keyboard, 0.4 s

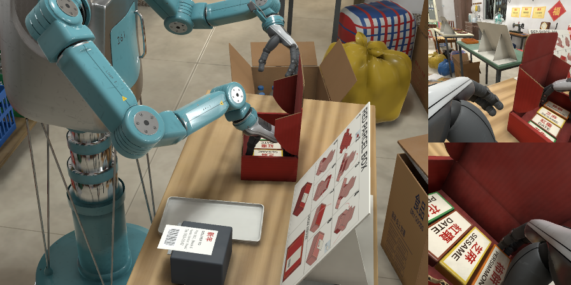R 137 989 1400, 0 100 0, 100 0 -5, 75, tips 15 1 125, 21 91 126, 5 91 125. L 171 866 1667, -34 71 -62, -87 0 49, 68, tips 15 -5 124, 21 -88 125, 4 -88 125. Base. Camera 1020, 0 55 83, 100 0 0

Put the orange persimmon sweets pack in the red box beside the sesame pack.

R> f3 w1 x15 thumb 1 -6 -1 index -1 4 -1 middle 0 2 0
